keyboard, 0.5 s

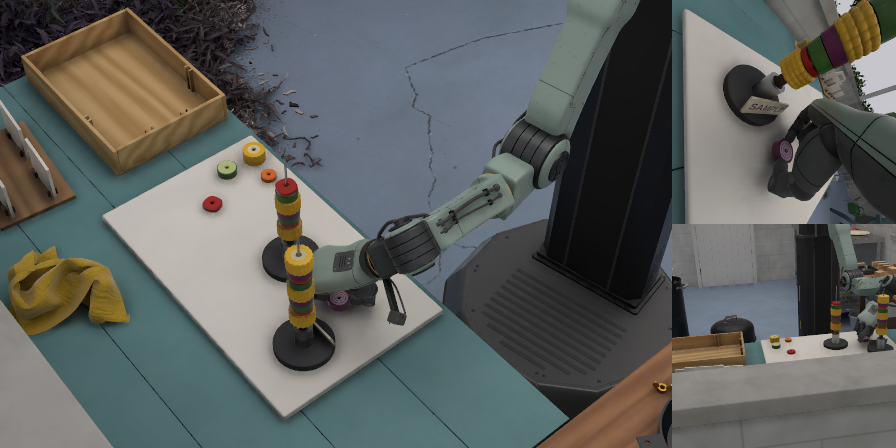R -16 1502 1187, 5 94 34, -99 0 16, 19, tips 23 30 129, 23 82 130, 8 54 76, -13 51 68. Camera 2275, -1 74 67, 100 1 0

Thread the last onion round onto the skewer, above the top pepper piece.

> d2 f4 s1 x15
